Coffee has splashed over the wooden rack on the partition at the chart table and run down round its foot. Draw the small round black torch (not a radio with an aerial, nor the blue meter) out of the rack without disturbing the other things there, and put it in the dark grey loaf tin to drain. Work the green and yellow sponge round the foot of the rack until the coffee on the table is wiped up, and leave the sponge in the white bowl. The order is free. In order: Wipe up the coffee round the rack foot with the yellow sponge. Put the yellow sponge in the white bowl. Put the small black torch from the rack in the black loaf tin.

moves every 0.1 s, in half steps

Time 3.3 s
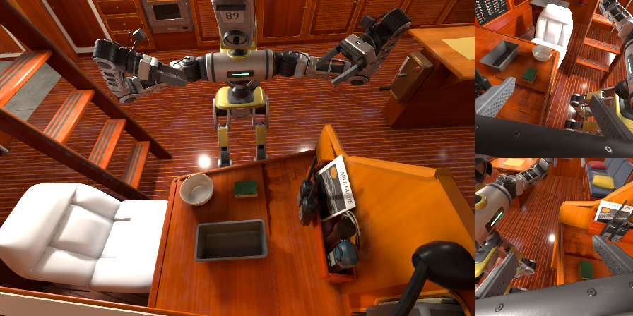C553 R455601406588546511526471408110e382632437 L568603407420556480481507598110e625634454

hold
R509524487502502502500
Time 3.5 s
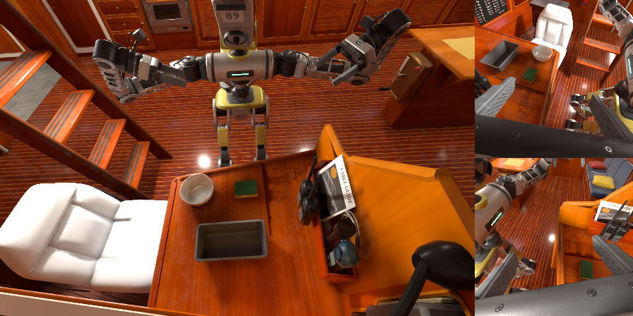C553 R455601405588546511526471408110e382632437 L568603407420556480481507598110e625634454

R525560467506506503491
R533584452508508503500
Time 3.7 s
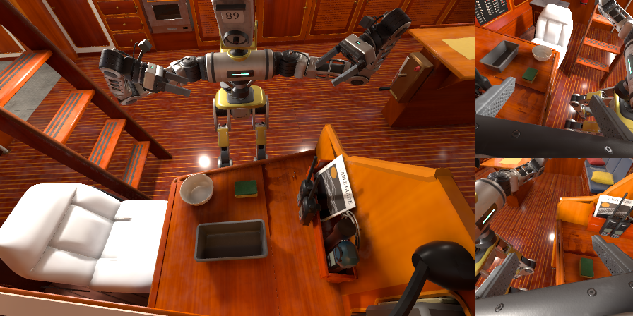C553 R458609401588547510524475406101e382634437 L568603407420556480481507598110e625634454

R535590450506508503500
R537590450507508505500
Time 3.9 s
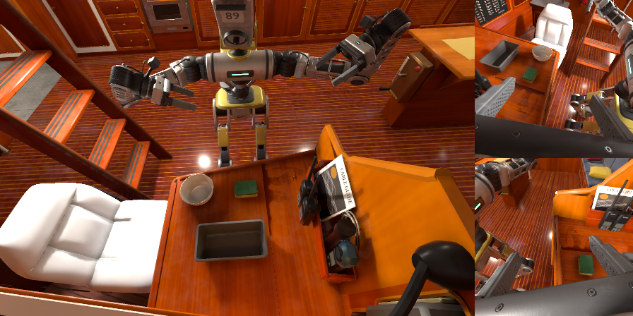C553 R462618396587548508522477405101e382637437 L568603407420556480481507598110e625634454

R537590450509510505493
R537590450509510505500
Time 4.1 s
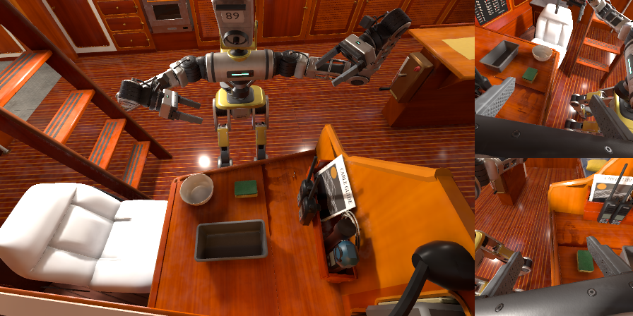C553 R466628390587549507519481404094e383641435 L568603407420556480481507598110e625634454

R535590450509510505500
R535588450507508505500e518526482
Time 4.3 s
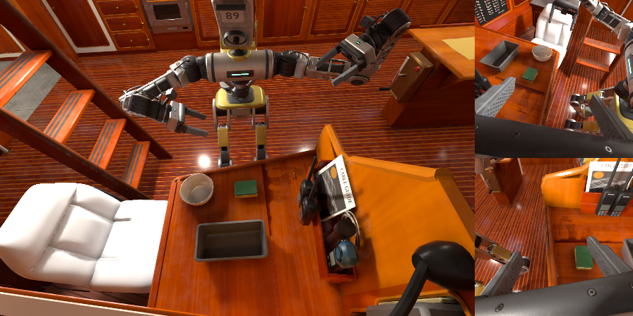C553 R469635386586551506517484403094e385644433 L568603407420556480481507598110e625634454

R535588450507508505494e520522480
R535590450508510503500
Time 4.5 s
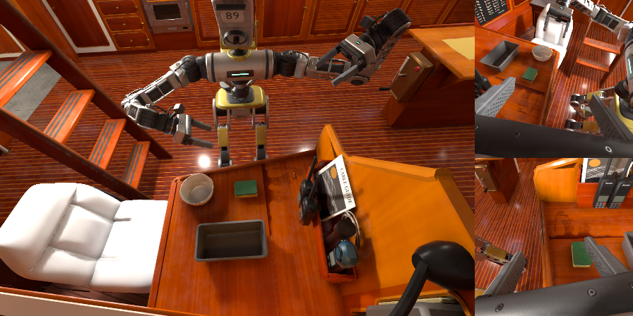C553 R473645381585552505514486402088e387646431 L568603407420556480481507598110e625634454

R535590450508510503500
R537590450509510505500
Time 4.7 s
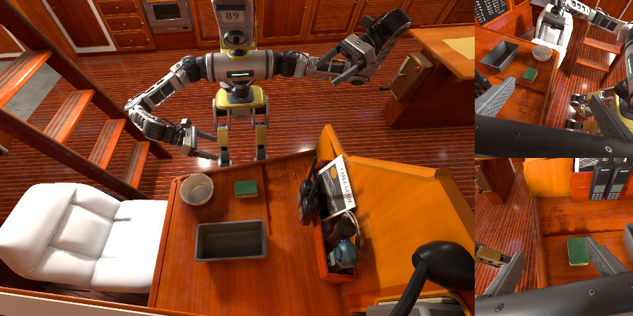C553 R477657374585553504510491401088e390650429 L568603407420556480481507598110e625634454

R537588450507510505494
R535590450507510505500
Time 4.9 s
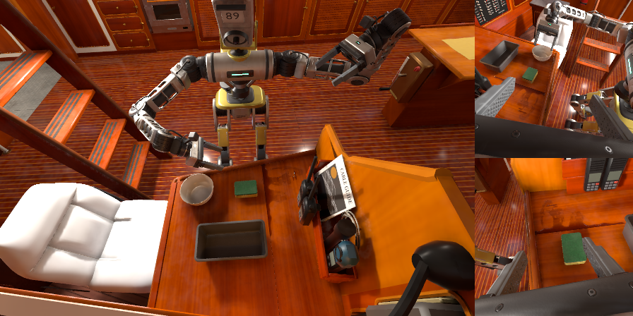C553 R481666369584554502507493400082e394653426 L568603407420556480481507598110e625634454

R535590450509508505500
R535590450509508505500
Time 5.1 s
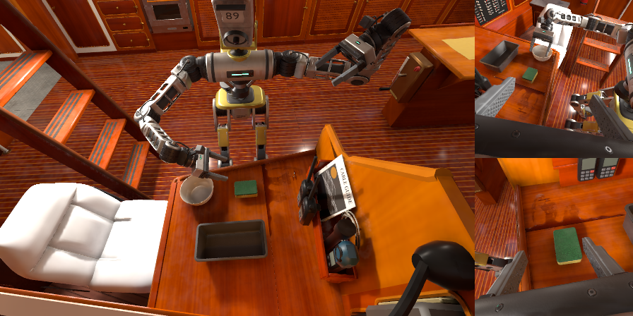C553 R484674365583556502505496400082e399656423 L568603407420556480481507598110e625634454

R535588450507510505500
R526566463504508504500
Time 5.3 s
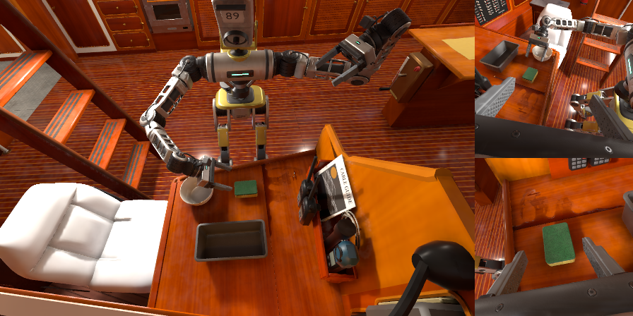C553 R488685358582557501501500400082e404659420 L568603407420556480481507598110e625634454

R512530485
hold
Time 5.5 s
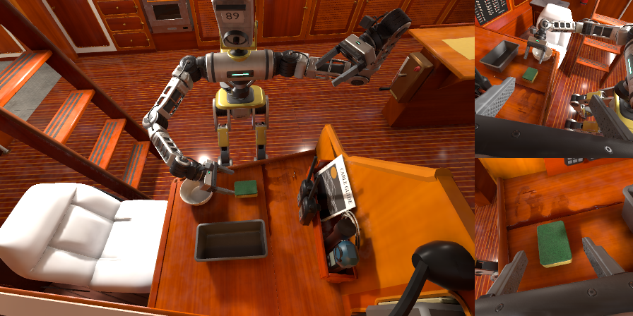C553 R489687357582557501501500400082e407661419 L568603407420556480481507598110e625634454

R498498500
hold
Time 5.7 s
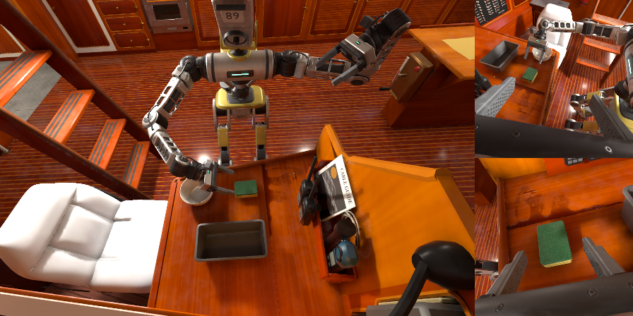C553 R489687357582557500501500400082e407661419 L568603407420556480481507598110e625634454

R512514501
R529536507
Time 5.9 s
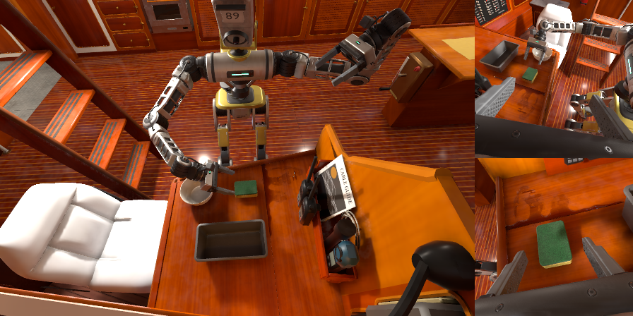C553 R491689358582558500500500400082e407661419 L568603407420556480481507598110e625634454

R541554510500498500500
R543558509
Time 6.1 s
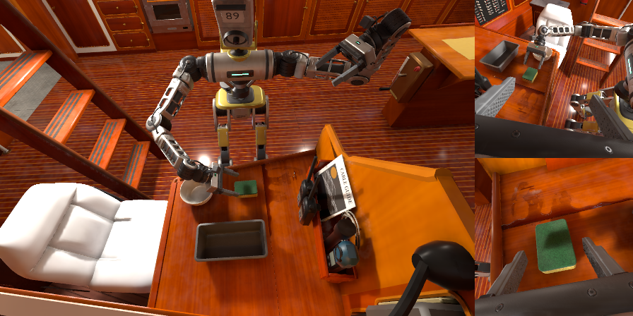C553 R495695359582557501501500400082e410664418 L568603407420556480481507598110e625634454

R541550508500498500500
R535544504500500500496
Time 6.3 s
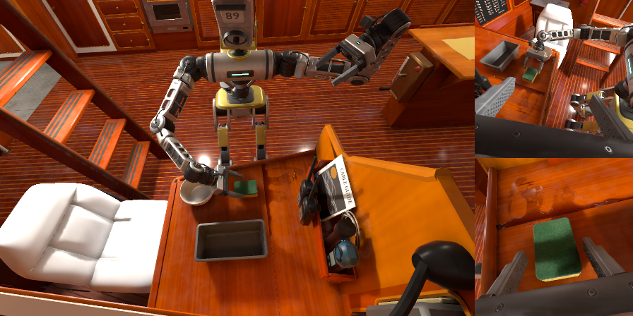C553 R500700359582557501502500400082e413667418 L568603407420556480481507598110e625634454

R524530501500500500500
R514516500
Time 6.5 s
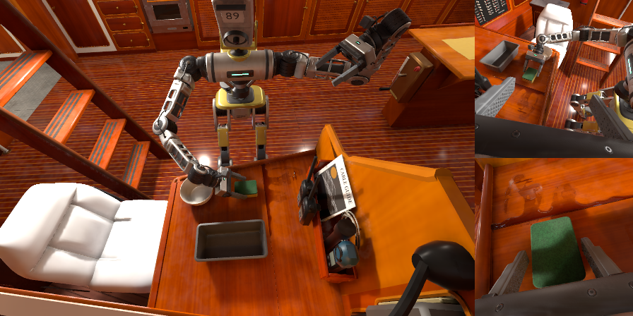C553 R502703359582557502502500400078e415668418 L568603407420556480481507598110e625634454

R508504499500500500496
R504502500
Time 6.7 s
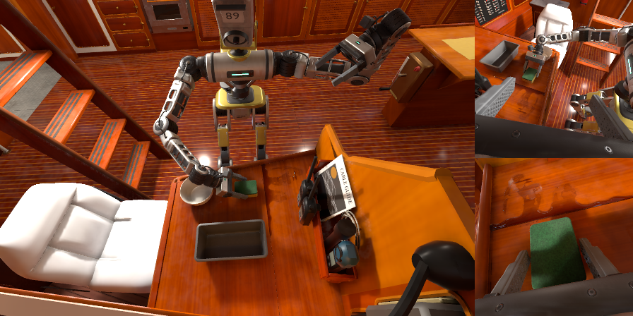C553 R503704359582557502502500400074e416669417 L568603407420556480481507598110e625634454

R502502500500500500496
R502502500
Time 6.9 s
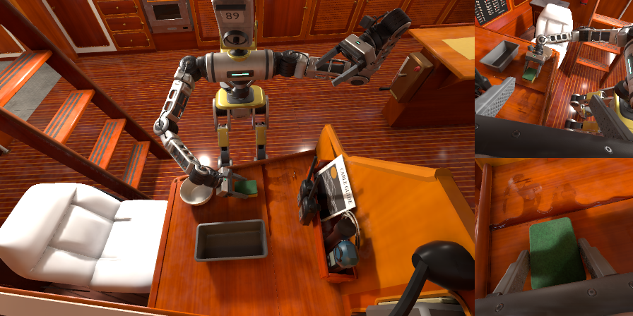C553 R503704359582557502502500400070e416669417 L568603407420556480481507598110e625634454

R502502500500500500496
hold
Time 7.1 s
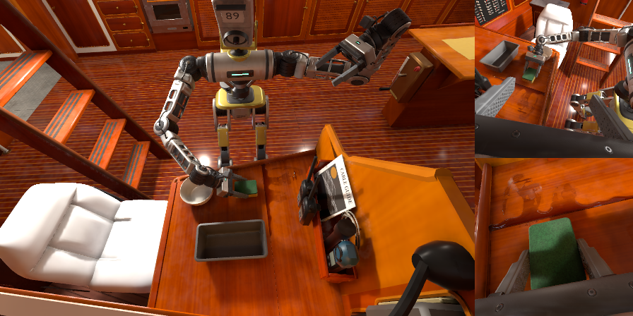C553 R503704359582557501502500400066e416669417 L568603407420556480481507598110e625634454

R500500500500500500496
hold
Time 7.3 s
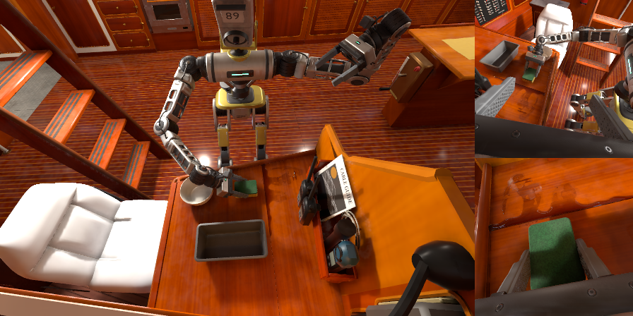C553 R503704359582557501502500400062e416669417 L568603407420556480481507598110e625634454

R515484494500502500496
R539462486
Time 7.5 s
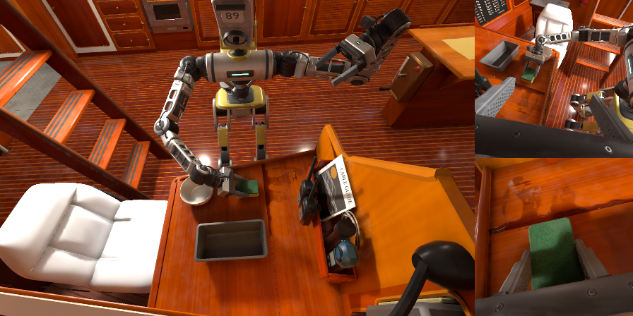C553 R504703359582557501501500400059e417668417 L568603407420556480481507598110e625634454

R564460477500504500496
R581480469500506500500
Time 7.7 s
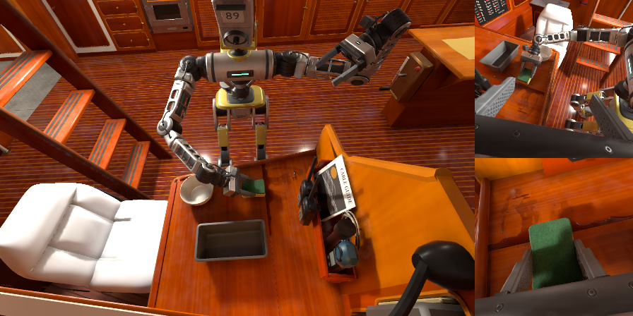C553 R513698356582557500500500400057e422666414 L568603407420556480481507598110e625634454

R589496466500508500496
R591500466500508500500
